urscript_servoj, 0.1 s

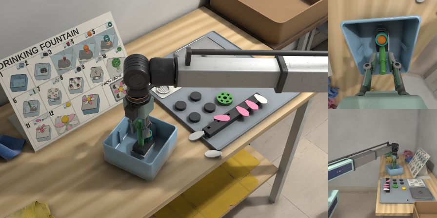R joints 38 93 248 249 1 -93 123, 808 -580 108, 0 1 -100, -33 94 1, 28. Torso joints 596. Base. Camera 1320 125 1109, -45 -52 -72, -76 65 0
servoj([0.6566, 1.6232, 0.248, 0.249, 0.0133, -1.6281, 2.1481])
rq_move(182)
set_torso([0.596])
set_base([0.000, 0.000, 0.0000])

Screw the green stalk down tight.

servoj([0.6568, 1.6232, 0.248, 0.249, 0.0140, -1.6280, 1.4933])
